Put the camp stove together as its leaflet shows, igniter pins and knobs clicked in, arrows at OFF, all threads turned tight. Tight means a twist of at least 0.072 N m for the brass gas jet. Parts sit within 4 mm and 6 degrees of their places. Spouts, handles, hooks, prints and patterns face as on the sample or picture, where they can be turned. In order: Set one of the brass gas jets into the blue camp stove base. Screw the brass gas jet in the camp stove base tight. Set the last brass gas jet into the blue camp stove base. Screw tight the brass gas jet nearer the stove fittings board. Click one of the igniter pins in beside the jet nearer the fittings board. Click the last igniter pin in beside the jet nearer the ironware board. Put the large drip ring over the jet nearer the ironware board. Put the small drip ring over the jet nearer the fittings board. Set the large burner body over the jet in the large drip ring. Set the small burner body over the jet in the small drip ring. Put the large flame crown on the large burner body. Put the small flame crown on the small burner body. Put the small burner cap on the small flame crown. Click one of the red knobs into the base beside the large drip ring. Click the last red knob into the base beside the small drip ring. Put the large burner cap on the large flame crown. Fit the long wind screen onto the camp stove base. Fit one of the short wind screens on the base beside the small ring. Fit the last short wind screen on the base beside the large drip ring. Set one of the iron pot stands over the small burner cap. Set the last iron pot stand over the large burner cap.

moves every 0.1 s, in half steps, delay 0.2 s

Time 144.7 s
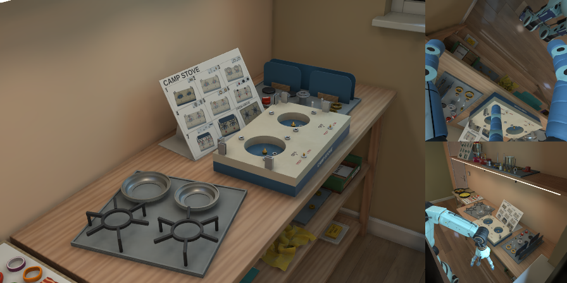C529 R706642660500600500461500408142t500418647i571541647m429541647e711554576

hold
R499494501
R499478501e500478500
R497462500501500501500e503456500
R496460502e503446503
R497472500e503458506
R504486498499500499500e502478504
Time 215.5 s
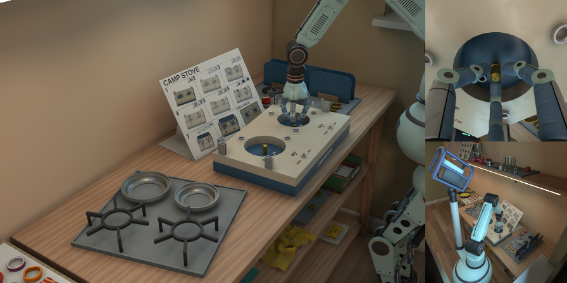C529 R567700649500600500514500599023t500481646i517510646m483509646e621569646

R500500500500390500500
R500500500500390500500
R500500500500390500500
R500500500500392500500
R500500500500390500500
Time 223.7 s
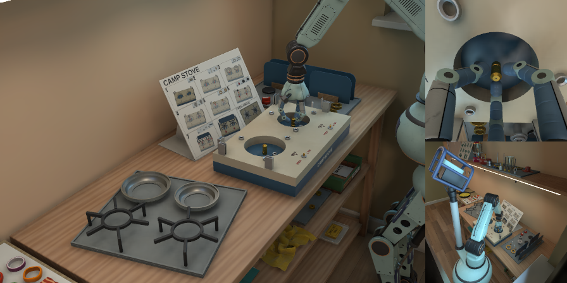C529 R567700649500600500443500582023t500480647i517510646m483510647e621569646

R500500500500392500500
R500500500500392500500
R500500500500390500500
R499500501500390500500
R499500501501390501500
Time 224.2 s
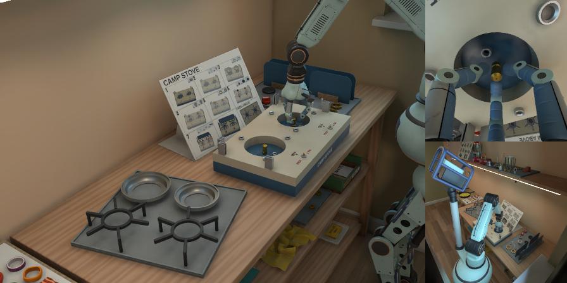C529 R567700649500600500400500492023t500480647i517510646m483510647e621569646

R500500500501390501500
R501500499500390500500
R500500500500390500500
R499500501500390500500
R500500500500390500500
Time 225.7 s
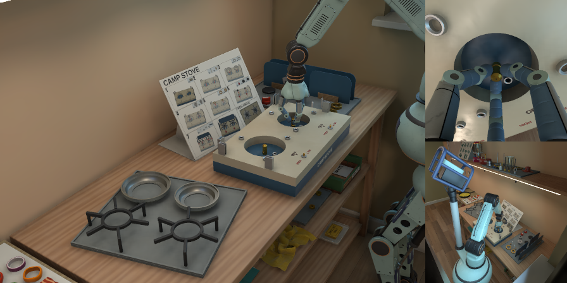C529 R567700649500600499597500474013t500486647i513508647m487507648e621569646

Rt500511493i486492491m517491490
Rt500512494i486492491
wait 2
R501498501500524500500i486492492
R501498501500566500500
R500498500500592500500
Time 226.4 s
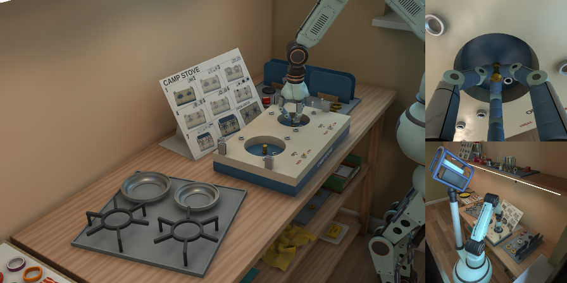C529 R567700649500600499596500472010t500487646i511507646m488506646e621569646

R500498500500600500500t500513493i484491490m518491489
R500498500500602500500t500514492i482490488m520489487
R500498500500602500500t500516492i480489487m522488486
R500498500500604500500
R500498500500602500500
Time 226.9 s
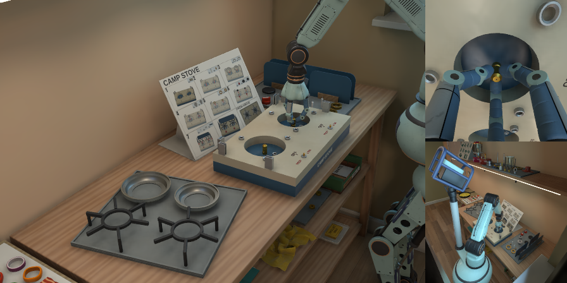C529 R567701649499600500539500408010t500488646i512507646m488506646e621569646

R500498500500602500500t500515491i479489486
R500498500500602500500
R500498500500604500500
R500498500500604500500
R500498500500604500500
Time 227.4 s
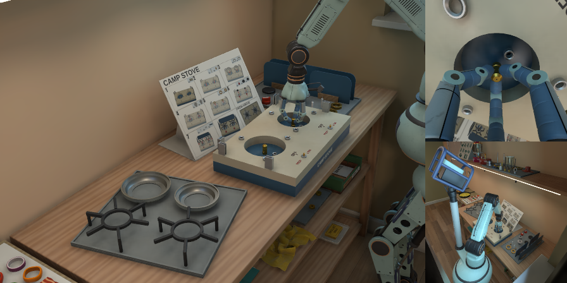C529 R567701649499600500446500416010t500488646i512507646m488506646e621569646

R499498501500604500500
R499498501499602501500
R499498501499604501500
R499500501500602500500
R499500501500602500500
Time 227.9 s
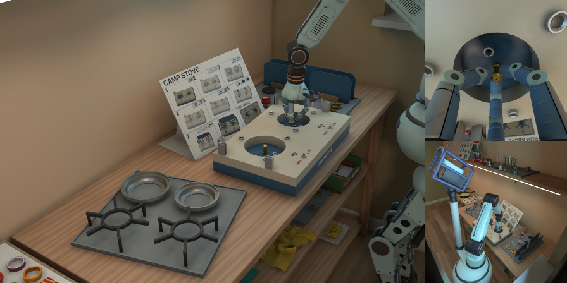C529 R567701649499600500400499499010t500488646i512506646m489506646e621569646

R500498500500604500500
R500498500500604500500
R499500501500604500500
R500500503499602501500
R501498501499604501500
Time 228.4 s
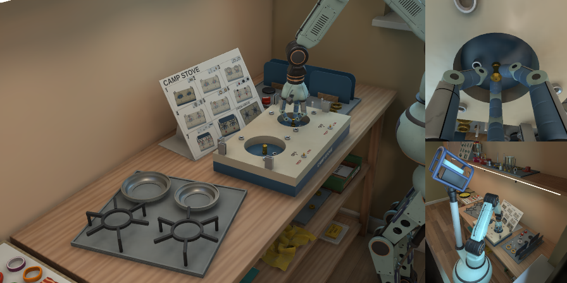C529 R567701649500600501436500577010t500487646i512506646m489506646e621569645

R501500501500604500500
R501500501500602500500
R501498501500604500500t500516491i479491486m521489486
R500500503500602500500
R500500500500602500500
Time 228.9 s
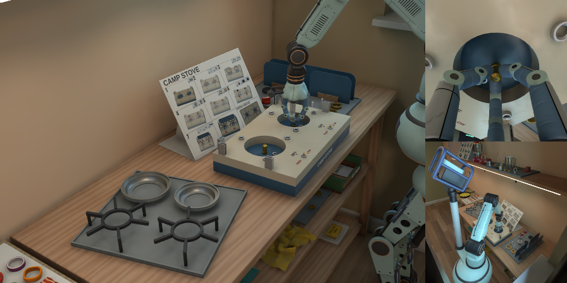C529 R567701649500600500537500593010t500487646i511506646m488506646e621569646

R501498501500604500500
R501500501500602500500
R500500500500578500500t500508496i489495494m511495494
R501498501500538500500t500501500i500500501m501500500
Rt500498500i502501500m498501500
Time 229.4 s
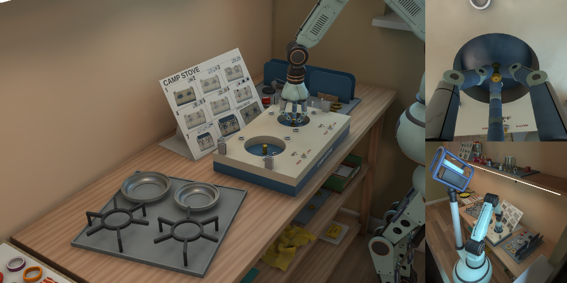C529 R567701649500600500595500531009t500487646i511507646m488505646e621569646

R500500500t500496500i503502500m497502500
Ri503502499
hold
Rt500498500i502501500m498502500
hold
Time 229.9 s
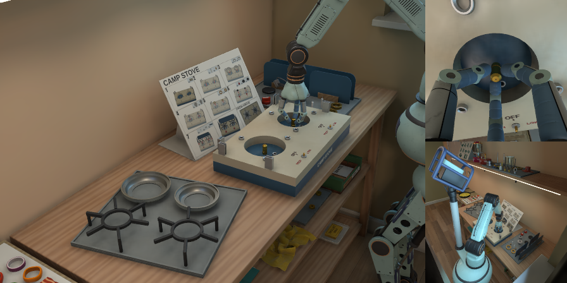C529 R567701649500600500599500515018t500483646i514508646m485508647e621569646

Rt500498500i501501501
Ri501501501
R500500500500480500500
R500500500500444500500i501500500
R500500500500418500500
R500500500500408500500
R500500500500408500500
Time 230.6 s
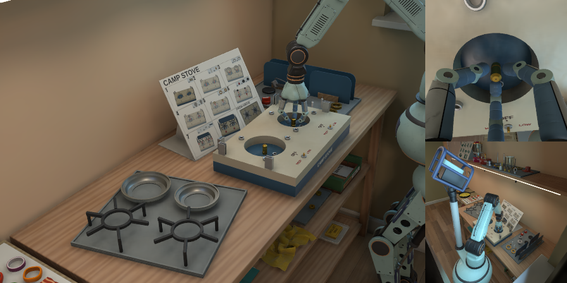C529 R567701649500600500594500534022t500481646i516510647m483509647e621569646

R500500500500408500500
R500500500500408500500
R500500500500408500500
R500500500500408500500
R500500500500408500500
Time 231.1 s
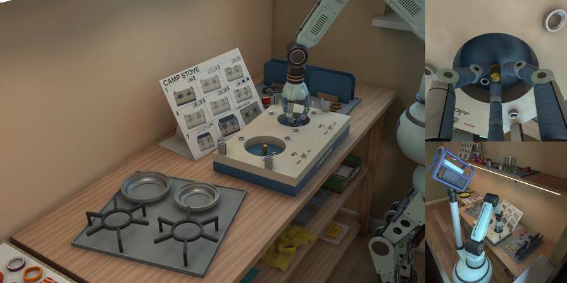C529 R567701649500600500542500591023t500481646i517510646m483509647e621569646

R500500500500408500500t500504500i496498500m505498500
R500500500500408500500
R500500500500430500500t500504500i496498500m505498500
R500500500500468500500t500504500i496498500m505497500
R500500500500492500500t500504500i496498500m505497500
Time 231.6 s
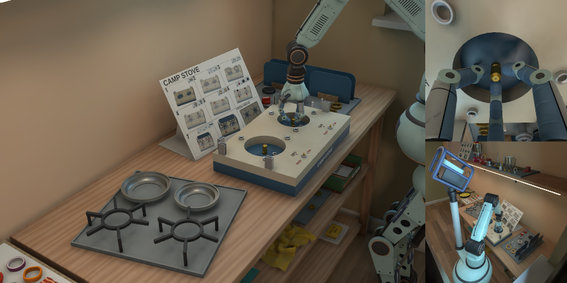C529 R567701649500600500450500586017t500483646i515508647m486508647e621569646

Rt500499500i498499500m501500499
Rt500506497i492495496m509495495
Rt500513493i484491490m517490489
Rt500515492i482489488m520489487
Rt500511494i486492491m516491490
hold
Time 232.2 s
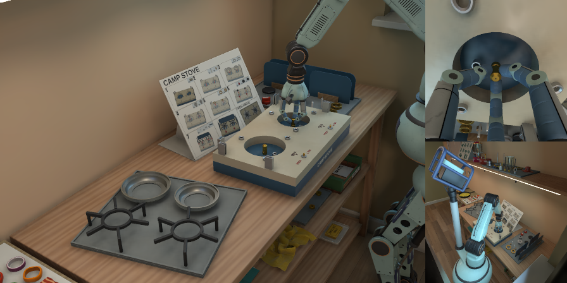C529 R567701649500600500438500578010t500486646i511506646m489506647e621569646

R500498500500524500500
R500498500500566500500
R500500500500596500500
R500500500500604500500t500512494i485492490m516490489
R500498500500604500500t500514493i483491489m518488488
R500498500500606500500t500512494i484493490m515489490
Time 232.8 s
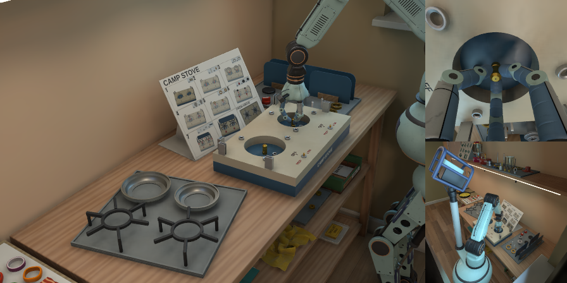C529 R567701649500600500476500597010t500486646i512506646m489507647e621569646

R499500501500606500500t500513493i481492489m516487489
R499500501500606500500t500515492i478492487m517485487
R499498501500606500500t500516491i476494486m515483487
R499500501500474500500t500516492i474497486m512481488
R499500504500426500500i472500486m509479488
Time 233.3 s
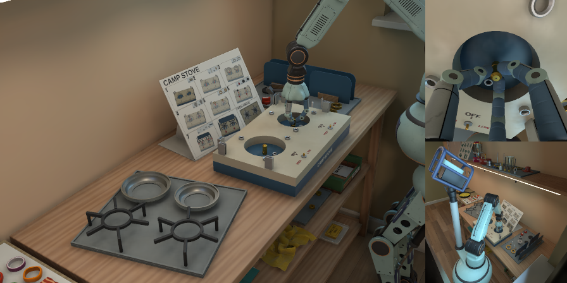C529 R568701648501600500569500573010t500486646i515501646m494510645e621569646

hold
hold
Rt501516491i474498486m512479487
Rt500511495i483496491m510488492
Rt500503499i496500499m502497499
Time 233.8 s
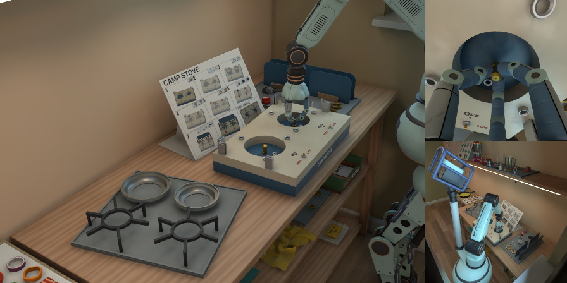C529 R568701649501600500559500580010t500486646i514502646m493509646e621569646

R500500500t500498500i501501500m499501500
Rt500496500i503502500m497501500
Rt500496500i503503500m496501500
Ri502502500
Rt500499500
R500500500i500503500m495500500
Rt500499500i500504500
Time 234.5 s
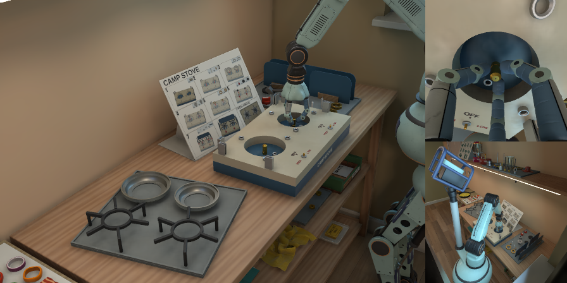C529 R568701649501600500560500580019t500481646i518505646m489511646e621569646

Rm496499500
R500496500i500502500m497499500
R500486500
R501474501i499501500
R504462507
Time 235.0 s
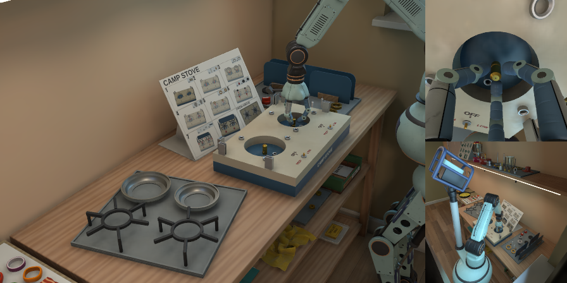C529 R568700649501600500560500580022t500481646i517509646m484510646e621569646

R510450515
R522442532
R532440547
R541446559
R547450567
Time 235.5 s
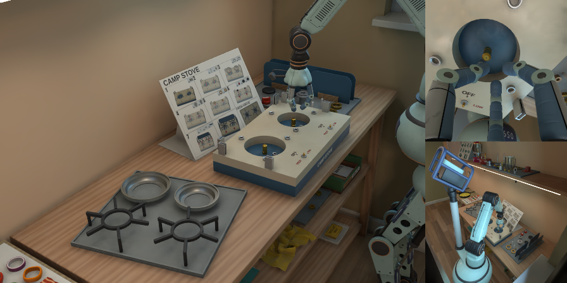C529 R570689653500600500560500580023t500481646i517510646m483510646e629562647

R551458574
R551470577
R554484580
R555498581
R554516580
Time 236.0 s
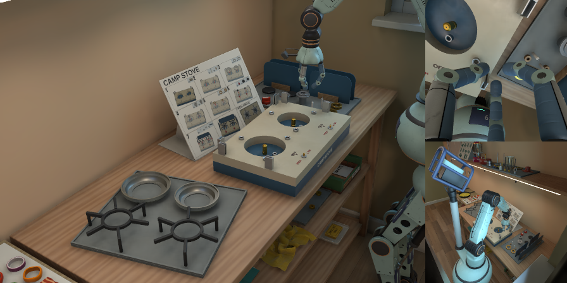C529 R584676674500600499560501580023t500481646i517510646m483510646e643554653

R551530577
R548544571503500500500
R544550564
R536548554
R529544542
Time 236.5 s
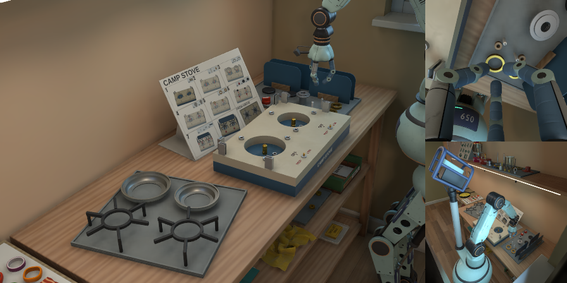C529 R598684695500600500560500580023t500481646i517510646m483510646e646555662

R520536531
R515526522
R509516514
R504508507500500500500
hold
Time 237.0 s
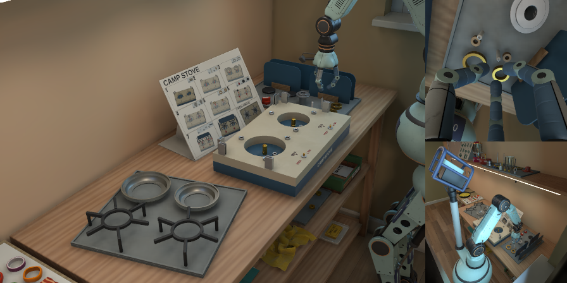C529 R605694704500600500560500580023t500481646i517510646m483510646e643560671

hold
hold
R499514501
R497528500
R497540500
R497546500501500501500
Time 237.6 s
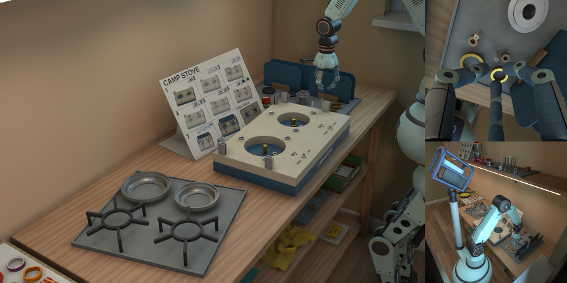C529 R605695705500600500560500580023t500481646i517510646m483510646e642561672

R499542501
R500534500t500505500i496498500m503498500
R500524500
R500512500t500505500i496498500m503498500
R500506500t500505500i496498500m504498500
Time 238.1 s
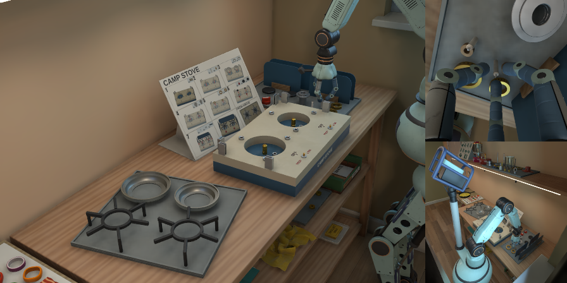C529 R605706705500600500560500580021t500481646i516509646m484509646e637567677

Rt500505500i496498500
Rt500505500i496498500m504498500
Rt500505500i496497500m504498500
Rt500505500i496497500m504498500
Rt500503498i495497497m504498498
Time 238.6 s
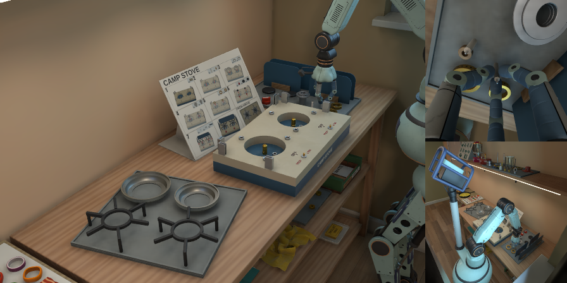C529 R604708705500600500560500580007t500490647i510506647m489506646e636568678

Rt500511493i485491490m514492491
Rt500518488i477487482m523487483
R500498500t500520487i475486480m525486481
R500490500t500519488
R500478497i476486481
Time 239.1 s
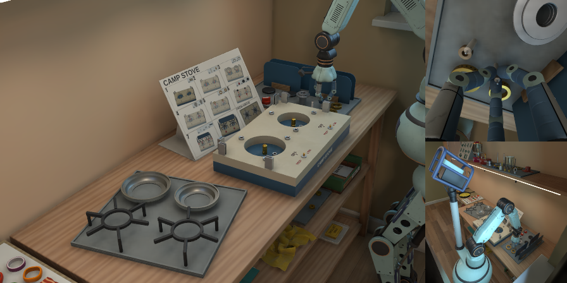C529 R604708705500600500560500580002t500493646i508505646m491505646e636568678

R498466493
R494456486500494500500
R485446472500478500500
R478442459499460499500
R471442447499446499500
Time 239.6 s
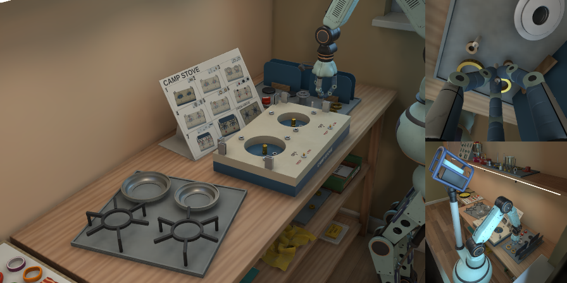C529 R604701703499600501558500581001t500493645i508505646m491505646e639564674

R465448436500436500500
R460460426500432500500
R459472419499430499500
R457484417497430500500
R457492417499432501500
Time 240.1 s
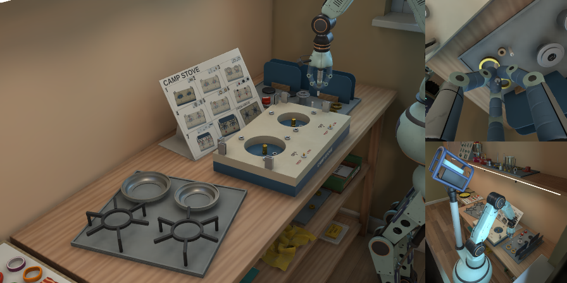C529 R596686688500600501510499600001t500493645i508505646m491505646e643556661

R456500416500436500500
R456504416499442499500
R457508420497460500500
R460508423499480501500t500517489i476487481m525488481
R463510431
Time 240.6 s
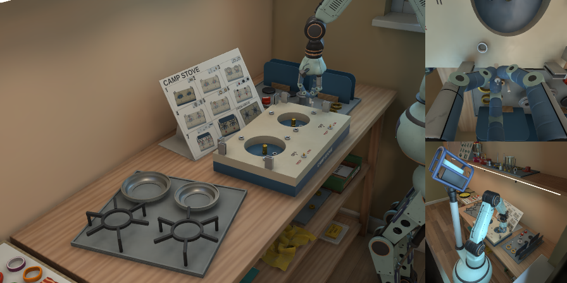C529 R584685664500600501449500586001t500493645i508505646m491505646e639556651

R469510443
R478510457
R485510469
R491508483
R494508492
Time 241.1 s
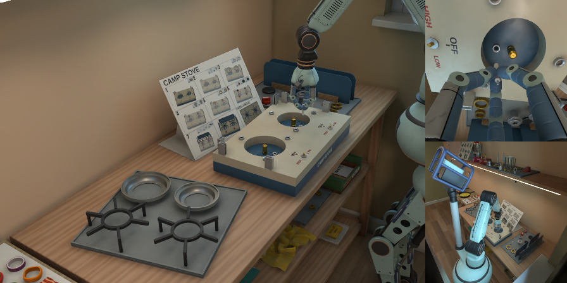C529 R575687647500600501442500581001t500493645i508505646m491505645e632559644

hold
hold
hold
hold
hold
R503516497502500504500
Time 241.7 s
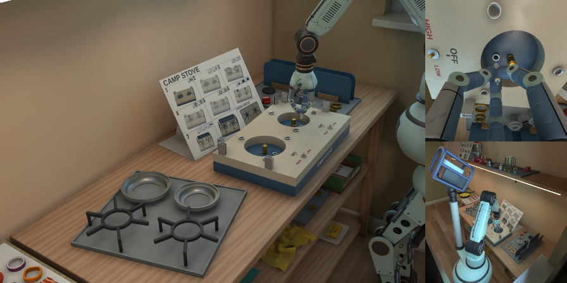C529 R574689644500600500442500581001t500493645i508505646m491505645e631560643

R504530496503500506500
R503534497504500504500
R501530499503500503500
R500522500
R499512501
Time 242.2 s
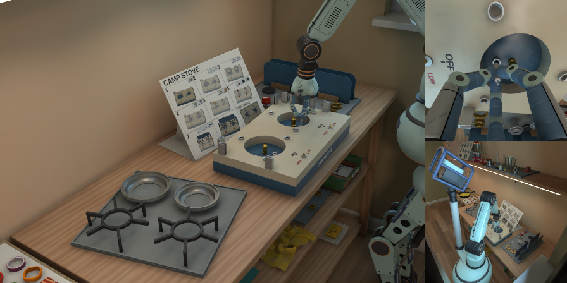C529 R574695644497600502442496581001t500493645i508505646m491505645e629562642

R500506500
hold
Ri475487481m525489481
R500500500
hold
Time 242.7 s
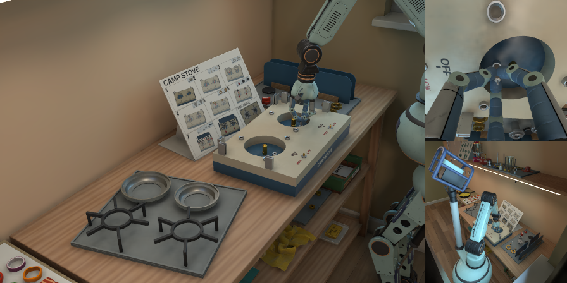C529 R574697644496600502442496581001t500493645i508505646m491505645e627563642

R500506500t500518489i474487480m526488481
R500510500
R500510500
R500510500
R500510500i472489479m524485480
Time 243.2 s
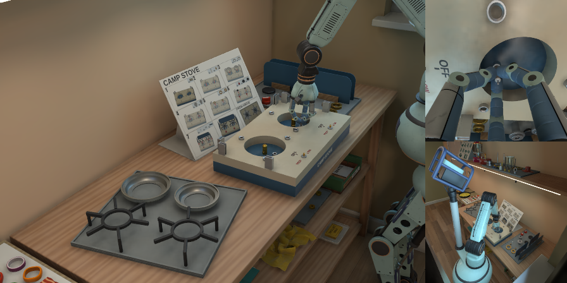C529 R574699644496600502442496581001t500494645i509503646m492507645e626564643

R500512500
R500512500
R500512500t500517489i472491480m524484481
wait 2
R500504500
R500498500t500513493i478493486m518487487
R500498500t500504498i492498496m507495496
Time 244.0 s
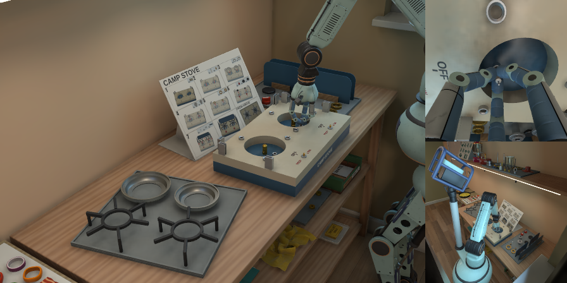C529 R574700644496600502442496581001t500494645i508503645m492507645e625565643

Rt500499500i501500500m500501500
Rt500497500i502501500m498502500
Rt500496499i503502499m496502499
Rt500492500i504504500m494502500
Rt500493501m494501501
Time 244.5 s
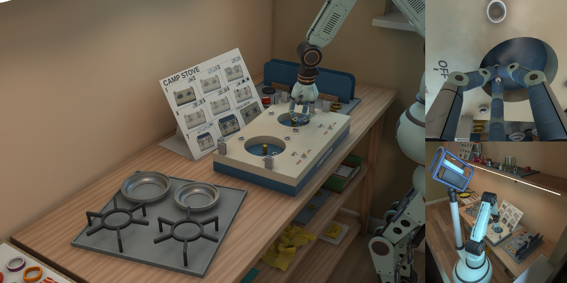C529 R574699644496600502442496581005t500492646i511504646m490508646e626564643

Rm498499501
Rt500498501
hold
R500498500
R500488500
R500476500t500497500i502502500m498501500
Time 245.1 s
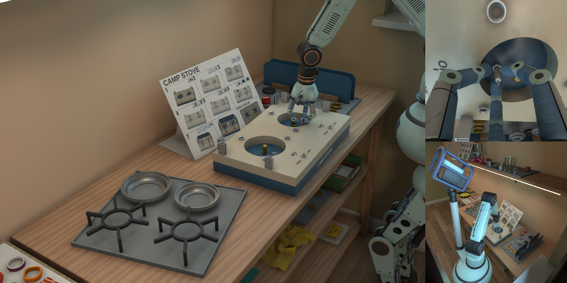C529 R574699644496600502442496581017t500484646i515508646m486509646e626564643

R503464506
R506452514t500498500
R512442531
R518438548
R525444566499500499500
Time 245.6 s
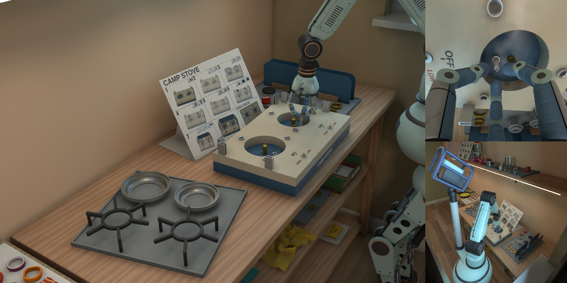C529 R575691645496600502442496581021t500481647i516510646m484509646e631560643

R529456580
R532474588500500497500
R533492590500500497500
R534508591500500497500
R533518593500500497500
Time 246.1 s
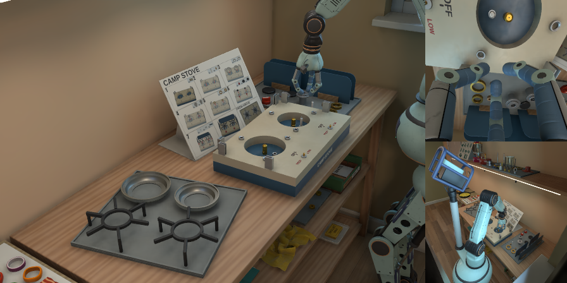C529 R581678664497600501442497581022t500481647i517510646m484509646e643553649

R530530587500500497500
R529538580500500497500
R527544567
R521544553
R512538537501500499500
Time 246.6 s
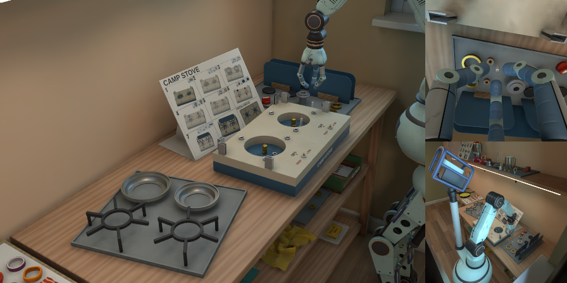C529 R590684688499600500442500581022t500481647i517510646m484509646e642556661

R508532524
R505522513500500500500
R503512506
hold
hold
